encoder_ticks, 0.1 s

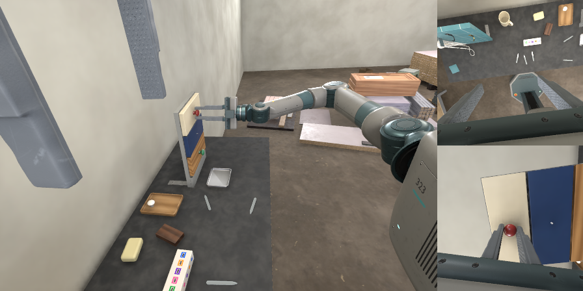R joints 74 85 -78 114 -10 -30 23, 712 -533 310, 100 -1 1, 1 27 -96, 30. L joints 154 10 -141 48 -26 115 -158, 561 200 625, 0 0 -100, 0 -100 0, 128. Torso joints 610. Base. Camera 449 355 691, 18 -84 -51, -98 -16 -8
2886,3011,1162,3341,1931,1711,2315,30,3802,2167,444,2590,1749,3354,248,128,610,0,0,2048

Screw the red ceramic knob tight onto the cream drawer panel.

2888,3010,1163,3339,1951,1710,2703,23,3800,2165,444,2587,1749,3356,247,128,610,0,0,2048
